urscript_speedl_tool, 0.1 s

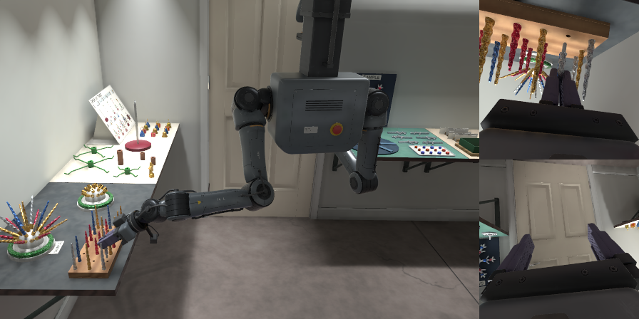R 378 682 1940, -23 63 75, -95 3 -32, 94. L -411 740 1046, -82 58 -1, 2 1 -100, 9. Base. Camera 1594, 1 39 92, 100 -3 0

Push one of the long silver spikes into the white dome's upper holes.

speedl(in_tool([0.000, 0.000, 0.000, 0.00, 0.00, 0.00]), a=5) # right
rq_move(0) # right
speedl(in_tool([-0.172, -0.124, -0.009, 0.16, 0.05, 0.04]), a=5) # left
rq_move(255) # left
set_base([0.000, 0.000, 0.00])
